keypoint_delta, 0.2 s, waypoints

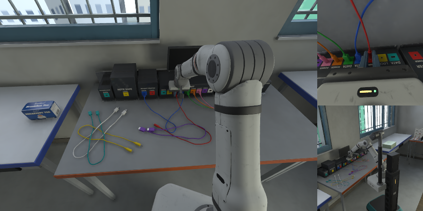R 110 553 636, -3 93 36, -100 -1 -7, 11. Base. Head 17 46. Camera 603, 0 72 70, 100 0 0

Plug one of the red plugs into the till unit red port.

R500500506489500499511501501 B500500500
